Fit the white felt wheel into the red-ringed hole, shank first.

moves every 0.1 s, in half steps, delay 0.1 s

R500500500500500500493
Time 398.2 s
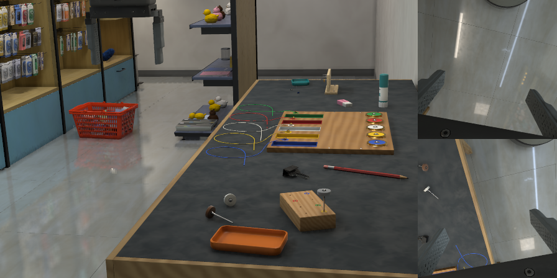C515 R461545549500600500402500521110e458462487 L360541601500600500402500521110e304461560

R511504491503498500500
R531512480504494499481
R555522464508488497500
R573532451513486498489
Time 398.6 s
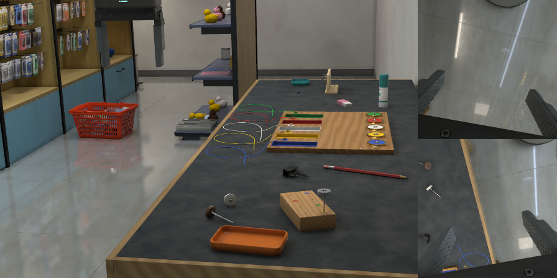C515 R465546547500600502402500519091e459464484 L360541601500600500402500521110e304461560

R580542444513484498500
R582548443513484498489
R580550444513484498500
R576554446513484498488
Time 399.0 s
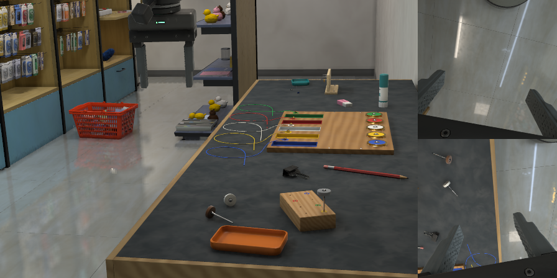C515 R482555535500599512400499507069e468475469 L360541601500600500402500521110e304461560

R575558447514484497500
R573562448514482497489e514558443
R569570456513482498500
R563578461514480500500
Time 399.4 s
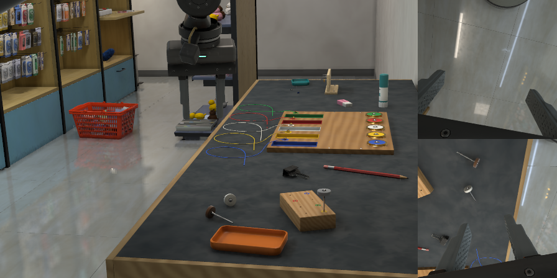C515 R497568525498598522400499495046e473489455 L360541601500600500402500521110e304461560

R549578476516482501500
R534570488514484500500
R518554498511486500500
R504536504508490500500
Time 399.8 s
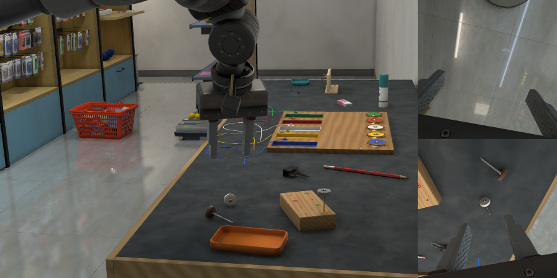C515 R506583521494595531402499482046e475499450 L360541601500600500402500521110e304461560

R500518506
R499508504501498499500
hold
hold
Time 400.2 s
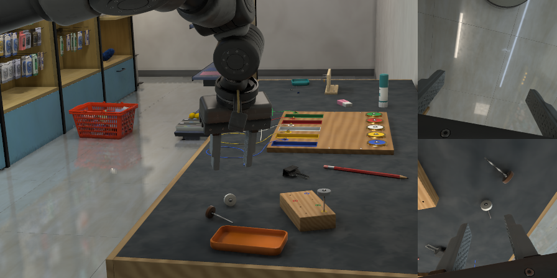C515 R506587522493594533402500478046e476502450 L360541601500600500402500521110e304461560

R500502500
R499520507
R499542513500500500495
R499558518
R499564521500500500493
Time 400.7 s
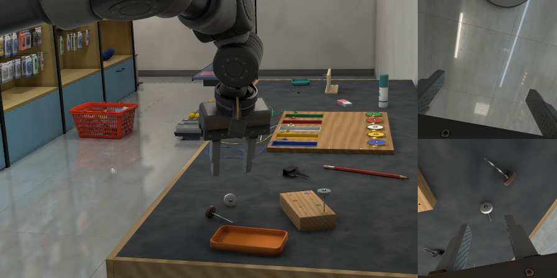C515 R506591523493594533402500478046e477504451 L360541601500600500402500521110e304461560

R497558520
R496548518
R496534513
R496520507
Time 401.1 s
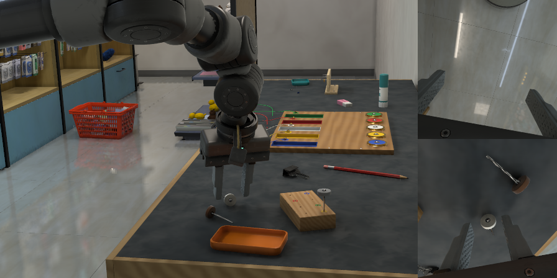C515 R506603527492594533402500478039e479512455 L360541601500600500402500521110e304461560

R499508501
hold
hold
hold
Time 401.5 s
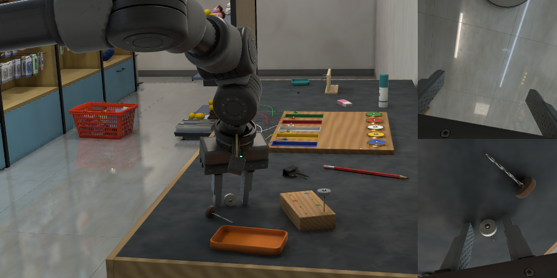C515 R505606528493594533402500478039e480514456 L360541601500600500402500521110e304461560

R499500501500500500461
hold
hold
hold
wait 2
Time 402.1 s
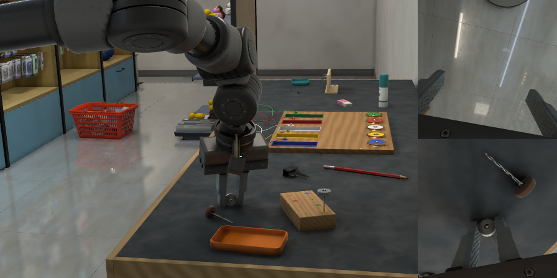C515 R505606528493594533402500478021e480514456 L360541601500600500402500521110e304461560

R500490500
R501474499
R506454497496490499500
R508438494490478496500
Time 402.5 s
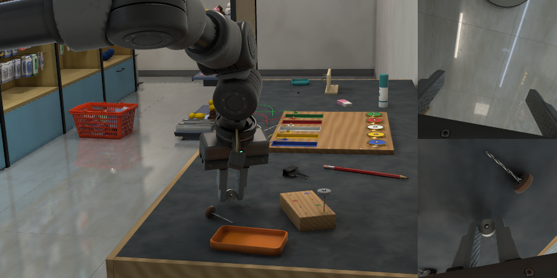C515 R506601528492594532403500476021e480512456 L360541601500600500402500521110e304461560

R513438493486472494500
R513454493486478497500
R511470494487482496500
R513476493487484496500
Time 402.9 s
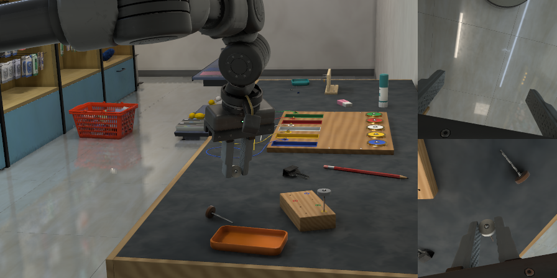C515 R508592527491597524408500462021e481513460 L360541601500600500402500521110e304461560

R513478487486486494500e506514525
R511478486486486494500e502478527
R518470487480480489500e495428542
R528464486474472483500e486394562
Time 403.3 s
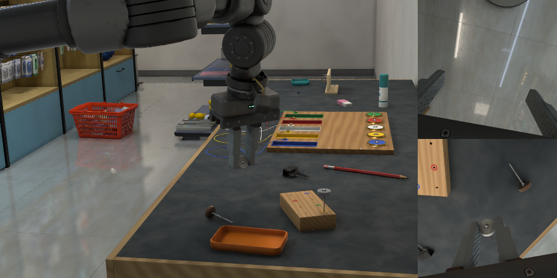C515 R511587524493599513412500452021e482515465 L361541601500600500402500521110e304461560

R535466484469466478500e477386575
R538472481466466475500e471404575
R541478478467466471500e474430567
R542484477467468468500
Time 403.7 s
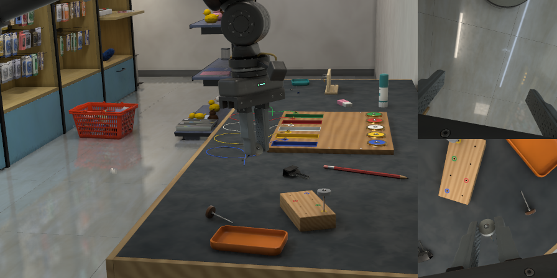C515 R520580520512599488428500430021e476491483 L360541601500600500402500521110e304461560

R541490478470470465500
R537496480470470462500
R532498484471470461500
R530502484473472459500
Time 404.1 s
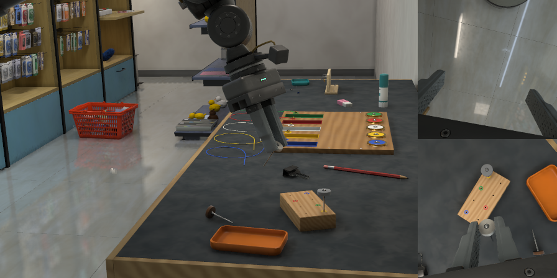C515 R527579517536590475443500418021e474487489 L360541601500600500402500521110e304461560

R527506487476472456500
R523510489478472456500
R518512490481476459500
R513510493486480463500
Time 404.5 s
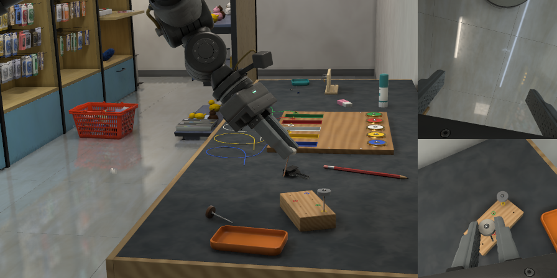C515 R532581514566569471460500408021e473486496 L360541601500600500402500521110e304461560

R508510497491484472500
R504510499493488482500
R501510499496494490500
R501510499499498496500
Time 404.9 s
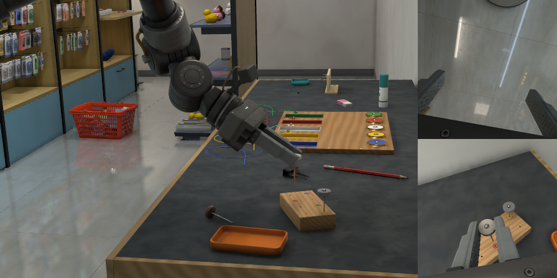C515 R534583513581554474470500405021e473491504 L360541601500600500402500521110e304461560

hold
hold
R499500499
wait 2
R499508501
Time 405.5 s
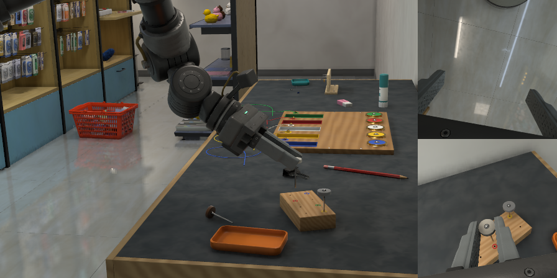C515 R534584513581553475470500405021e473492504 L360541601500600500402500521110e304461560

R499516501
R499520501
R499518501
R500514500
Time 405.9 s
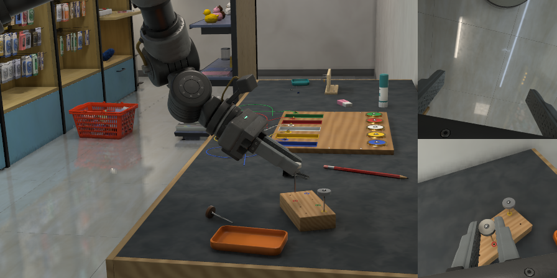C515 R534587513581553474470500405021e473495506 L360541601500600500402500521110e304461560

R500510500
hold
hold
hold
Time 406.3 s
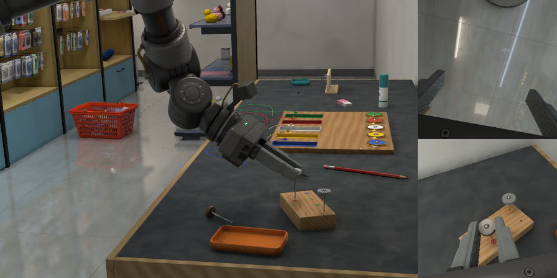C515 R534589514581553475470500405021e474496507 L360541601500600500402500521110e304461560

hold
R499502499
R499506499
R500506500
R500506500
R499506501
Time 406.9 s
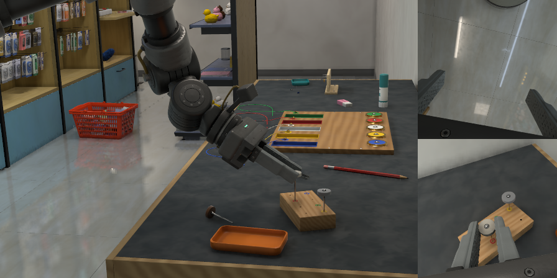C515 R534590513581553474470500405021e474497507 L360541601500600500402500521110e304461560

R499508501
R500508500
R500510500
R500510500
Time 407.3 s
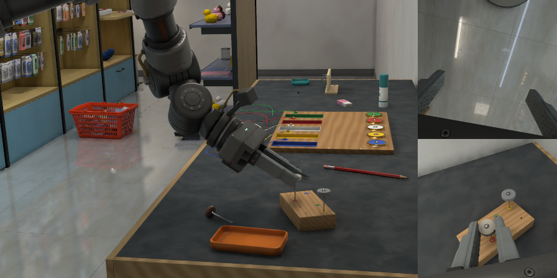C515 R534592513581553474470500405021e474498508 L360541601500600500402500521110e304461560

R500510500
R499510499
R499508499
hold
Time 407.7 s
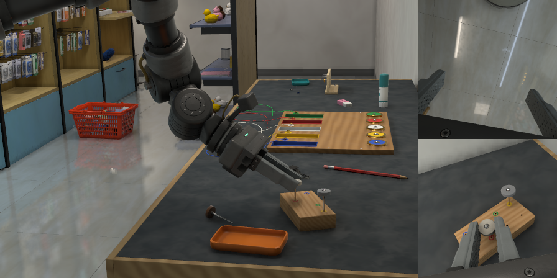C515 R534594514581553475470500405021e474500508 L360541601500600500402500521110e304461560

R500500500
hold
hold
hold
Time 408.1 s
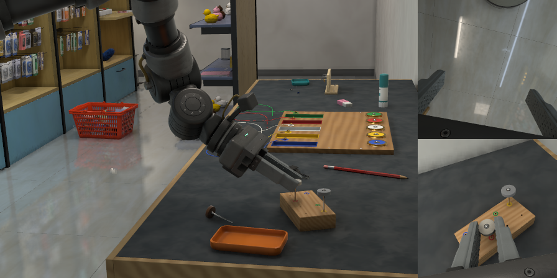C515 R534594514581553475470500405021e474500509 L360541601500600500402500521110e304461560

hold
hold
R500500500500500500519
hold
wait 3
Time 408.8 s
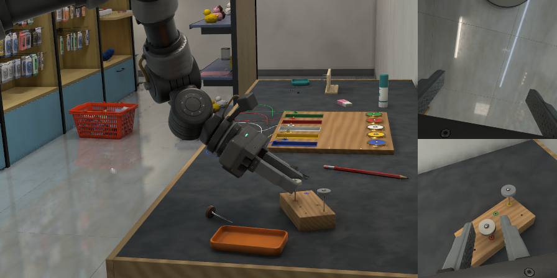C515 R534594514581553475470500405040e474500509 L360541601500600500402500521110e304461560

R497498500
R497492500
R494478503
R487458504
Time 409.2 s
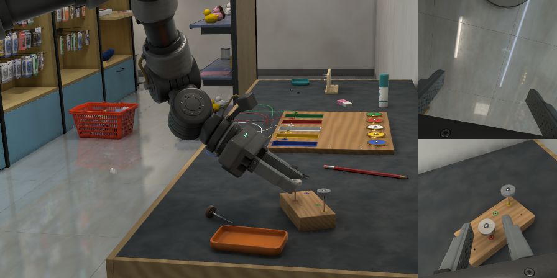C515 R534593514581553475470500405040e474500508 L360541601500600500402500521110e304461560

R475434506
R465418510
R459416513e465428507
R459426513e455428523
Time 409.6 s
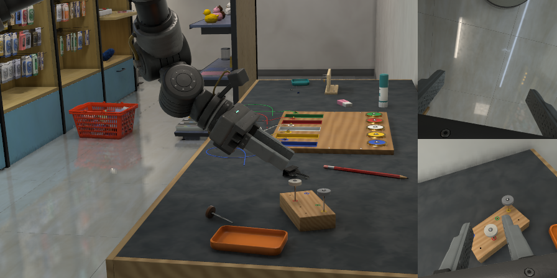C515 R528579515581553475470500405040e470486506 L360541601500600500402500521110e304461560

R465442510e461444520
R476462507
R490482501
hold
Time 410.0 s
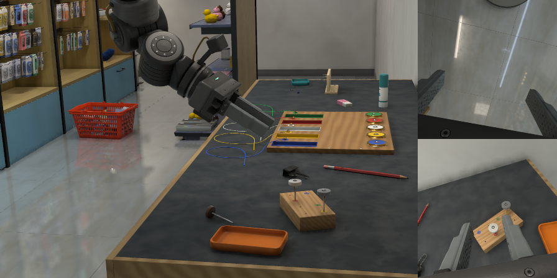C515 R522569517581553475470500405040e464478508 L360541601500600500402500521110e304461560

hold
hold
hold
hold
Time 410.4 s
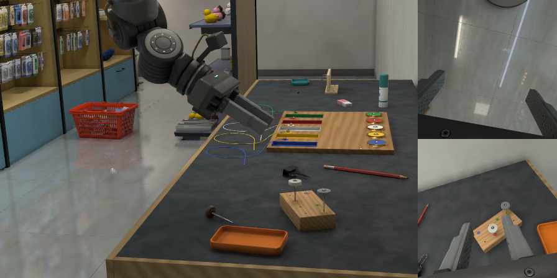C515 R522569517581553475470500405040e464478508 L360541601500600500402500521110e304461560

R499500501
R499500501
hold
hold
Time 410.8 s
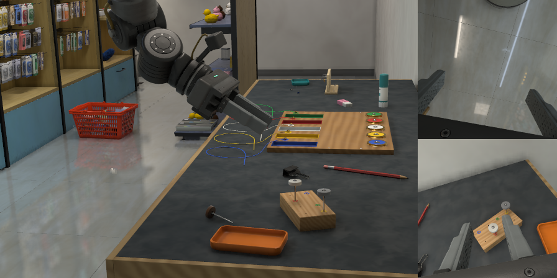C515 R522569517581553475470500405040e464478509 L360541601500600500402500521110e304461560

hold
hold
hold
hold
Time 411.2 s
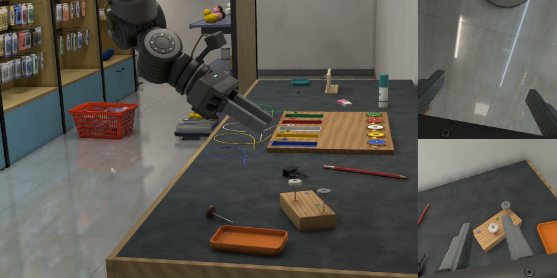C515 R522569517581553475470500405040e464478509 L360541601500600500402500521110e304461560

hold
hold
hold
hold
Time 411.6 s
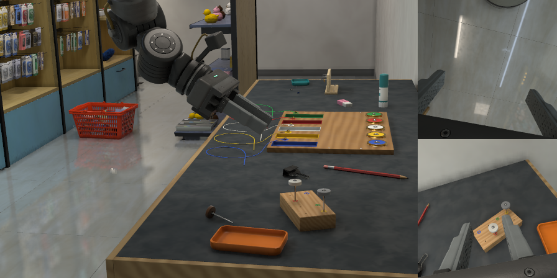C515 R522569517581553475470500405040e464478509 L360541601500600500402500521110e304461560

done
